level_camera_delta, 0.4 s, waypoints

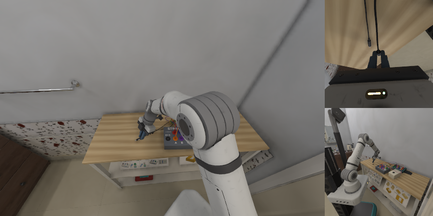R -129 589 368, -37 90 -22, 62 7 -78, 10. Base. Head 46 43. Camera 663, 0 68 73, 100 0 0

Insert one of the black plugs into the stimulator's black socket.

R555441495538487464490
